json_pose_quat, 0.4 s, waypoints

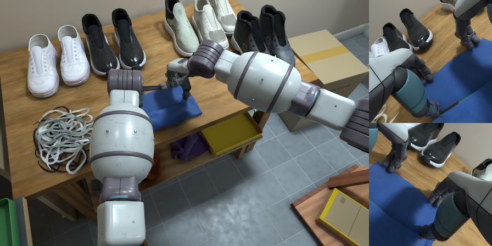R 883 -45 784, 0 0 -100, 99 14 0, 60, tips 21 18 153, 30 98 155, 6 98 155. L 886 121 783, -1 0 -100, -99 15 1, 57, tips 21 -19 153, 30 -97 155, 6 -97 154. Base. Camera 310 221 1495, 50 -25 -83, -43 -90 1
{"right": {"position": [0.883, -0.045, 0.784], "rotation": [0.000, -0.656, -0.755, 0.003], "gripper": 0.060, "thumb": [0.021, 0.018, 0.153], "index": [0.030, 0.098, 0.155], "middle": [0.006, 0.098, 0.155]}, "left": {"position": [0.886, 0.121, 0.783], "rotation": [0.003, 0.653, -0.758, -0.003], "gripper": 0.057, "thumb": [0.021, -0.019, 0.153], "index": [0.030, -0.097, 0.155], "middle": [0.006, -0.097, 0.154]}, "base": [0.000, 0.000, 0.000]}

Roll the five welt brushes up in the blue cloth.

{"right": {"position": [0.883, -0.045, 0.781], "thumb": [0.021, 0.019, 0.153], "middle": [0.006, 0.097, 0.155]}, "left": {"position": [0.886, 0.121, 0.780]}}
